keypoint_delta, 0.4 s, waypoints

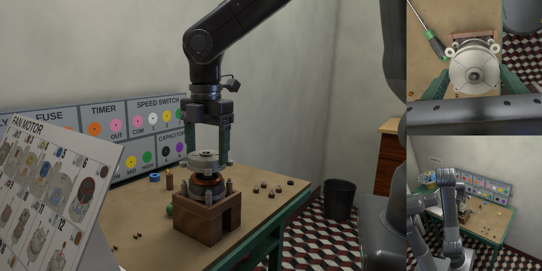R 6 189 590, 0 100 0, 75 0 -66, 82. Base. Camera 381, 0 24 97, 100 1 0

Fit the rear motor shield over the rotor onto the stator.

R500536500508500494492500506 B500500500
